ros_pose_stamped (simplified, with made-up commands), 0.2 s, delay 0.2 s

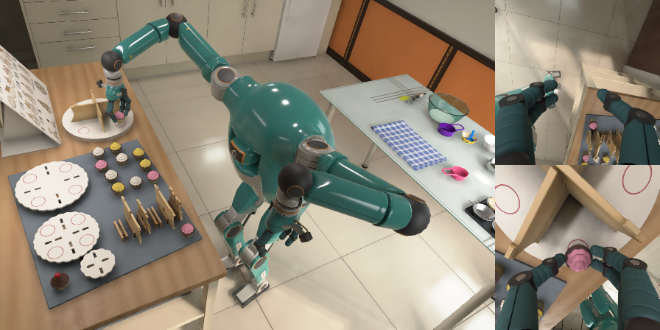R 394 -484 63, 0 0 -100, -86 -52 0, 36, tips 0 -27 146, 12 26 146, -12 27 146. L 340 377 221, 0 1 -100, 100 0 0, 59, tips 0 39 146, 12 -38 146, -12 -38 146. Base. Camera 789 691 981, -51 -52 -69, -79 59 13
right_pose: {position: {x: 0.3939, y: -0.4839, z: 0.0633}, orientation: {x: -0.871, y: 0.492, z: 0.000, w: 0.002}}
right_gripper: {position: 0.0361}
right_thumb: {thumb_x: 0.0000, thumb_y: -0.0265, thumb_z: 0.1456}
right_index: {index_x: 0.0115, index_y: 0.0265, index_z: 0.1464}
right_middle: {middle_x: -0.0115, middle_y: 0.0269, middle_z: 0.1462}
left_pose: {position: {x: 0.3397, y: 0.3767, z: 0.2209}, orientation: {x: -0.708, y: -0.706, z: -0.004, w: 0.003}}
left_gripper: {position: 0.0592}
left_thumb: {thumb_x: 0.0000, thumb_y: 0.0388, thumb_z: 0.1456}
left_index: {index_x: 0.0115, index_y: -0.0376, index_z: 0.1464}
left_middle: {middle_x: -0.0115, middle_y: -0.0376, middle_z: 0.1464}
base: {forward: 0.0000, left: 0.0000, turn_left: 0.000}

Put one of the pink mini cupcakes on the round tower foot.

right_pose: {position: {x: 0.3938, y: -0.4824, z: 0.0573}, orientation: {x: -0.871, y: 0.490, z: -0.001, w: 0.001}}
right_gripper: {position: 0.0214}
right_thumb: {thumb_x: 0.0000, thumb_y: -0.0244, thumb_z: 0.1445}
right_index: {index_x: 0.0115, index_y: 0.0243, index_z: 0.1460}
right_middle: {middle_x: -0.0115, middle_y: 0.0248, middle_z: 0.1457}
left_pose: {position: {x: 0.3398, y: 0.3770, z: 0.2212}, orientation: {x: -0.708, y: -0.706, z: -0.004, w: 0.003}}
left_gripper: {position: 0.0598}
left_thumb: {thumb_x: 0.0000, thumb_y: 0.0396, thumb_z: 0.1456}
left_index: {index_x: 0.0115, index_y: -0.0379, index_z: 0.1465}
left_middle: {middle_x: -0.0115, middle_y: -0.0379, middle_z: 0.1464}
base: {forward: 0.0000, left: 0.0001, turn_left: 0.000}
